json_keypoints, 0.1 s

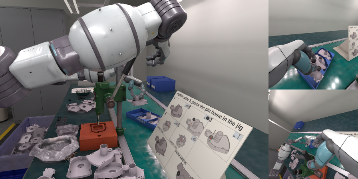R 945 -225 1201, -45 79 -42, 88 31 -36, 72, tips 22 12 153, 30 104 155, 6 105 155. L 1051 198 908, -13 -59 -80, -98 22 -1, 19, tips 23 -39 153, 34 -78 154, 9 -79 154. Base. Camera 724 -904 1231, 26 94 -23, 96 -27 1
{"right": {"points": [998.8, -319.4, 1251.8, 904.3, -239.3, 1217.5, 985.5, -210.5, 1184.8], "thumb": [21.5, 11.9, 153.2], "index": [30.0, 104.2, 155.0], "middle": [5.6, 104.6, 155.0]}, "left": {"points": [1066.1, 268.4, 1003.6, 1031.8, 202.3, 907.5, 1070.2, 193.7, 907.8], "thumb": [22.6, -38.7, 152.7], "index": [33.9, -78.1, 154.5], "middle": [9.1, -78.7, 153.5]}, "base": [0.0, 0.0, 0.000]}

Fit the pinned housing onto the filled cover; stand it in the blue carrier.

{"right": {"points": [998.3, -318.9, 1252.3, 903.6, -238.9, 1218.2, 985.1, -209.9, 1185.3], "thumb": [21.6, 12.0, 153.3], "index": [29.9, 104.4, 155.0], "middle": [5.5, 104.7, 155.0]}, "left": {"points": [1074.7, 265.7, 996.0, 1047.0, 199.4, 899.1, 1070.8, 193.7, 899.3], "thumb": [24.6, -59.7, 145.7], "index": [32.2, -67.5, 151.3], "middle": [8.1, -68.7, 149.5]}}
